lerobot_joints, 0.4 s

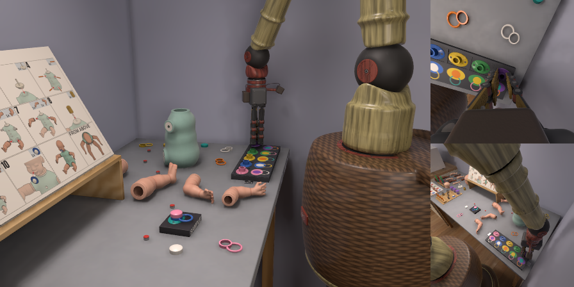R joints 58 7 41 101 0 31 -64, 276 -398 50, 0 1 -100, 8 -100 -1, 18. Torso joints 245. Base. Camera 460 936 437, -3 -96 -29, -100 4 -1
{"j1.pos": 58.5, "j2.pos": 7.3, "j3.pos": 41.1, "j4.pos": 101.4, "j5.pos": 0.5, "j6.pos": 30.5, "j7.pos": -63.7, "grip.pos": 14, "t1.pos": 245.2, "forward.pos": 0.0, "left.pos": 0.0, "turn_left.pos": 0.0}

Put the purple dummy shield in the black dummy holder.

{"j1.pos": 58.4, "j2.pos": 7.7, "j3.pos": 41.3, "j4.pos": 101.2, "j5.pos": 0.3, "j6.pos": 30.0, "j7.pos": -63.8, "grip.pos": 10, "t1.pos": 245.3, "forward.pos": -0.1, "left.pos": -0.2, "turn_left.pos": 0.0}
